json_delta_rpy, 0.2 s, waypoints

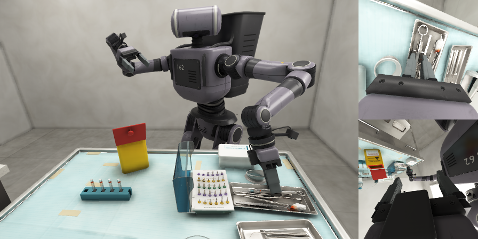R 374 -85 324, -26 74 -62, -96 -24 12, 94. L 352 640 28, 0 36 -93, 68 69 26, 17. Camera 820 861 435, -53 -76 -37, -80 60 -7

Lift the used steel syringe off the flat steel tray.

{"right": {"position": {"x": -0.1, "y": 0.0, "z": 0.0}}, "left": {"position": {"x": -1.1, "y": -1.8, "z": -3.3}, "rotation": {"roll": 0.1, "pitch": -0.4, "yaw": -0.9}}}
